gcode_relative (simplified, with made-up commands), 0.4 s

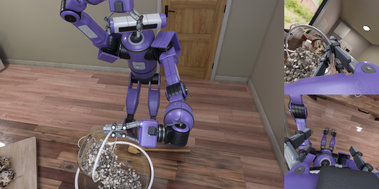R 414 7 1373, 0 0 -100, 0 -100 0, 128. L 837 38 1188, 18 -97 14, -64 0 77, 4. Camera 1275 243 1693, -78 -15 -60, -16 99 -3

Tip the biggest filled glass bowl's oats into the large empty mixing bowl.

T2 G91 G1 X4.4 Y30.1 Z14.1 A-11.8 B1.8 C-0.2 S0.0
